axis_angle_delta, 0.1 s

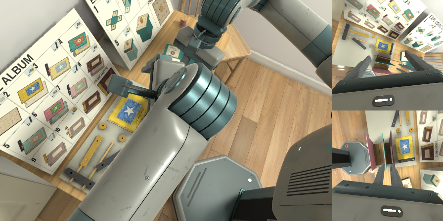R 510 -86 178, 5 26 -96, 98 -20 0, 20. L 542 76 296, 41 -27 -87, 42 -79 45, 128. Base. Camera 433 277 732, 11 -42 -90, -86 -50 13

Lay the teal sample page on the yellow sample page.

right position: -0.1 1.1 -0.5; rotation: 0.17 -0.01 0.99 9.7
left position: -0.9 1.4 -0.8; rotation: -0.47 0.11 0.88 8.0; gripper: 12.8
base: 0.0 0.0 0.0
